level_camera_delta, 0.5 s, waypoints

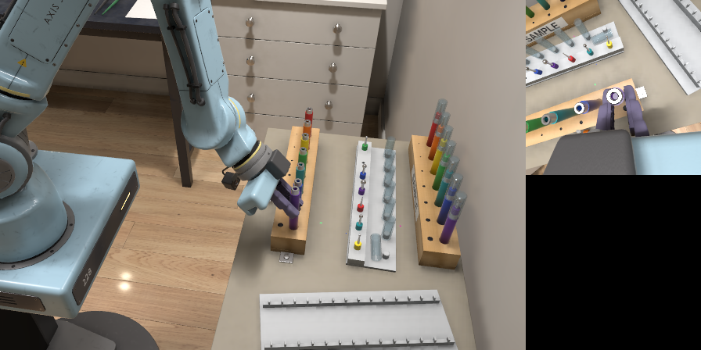R 56 593 590, 68 70 -23, -32 1 -95, 14. Camera 684, 0 67 74, 100 -1 0

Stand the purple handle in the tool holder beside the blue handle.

R499523500500500500486
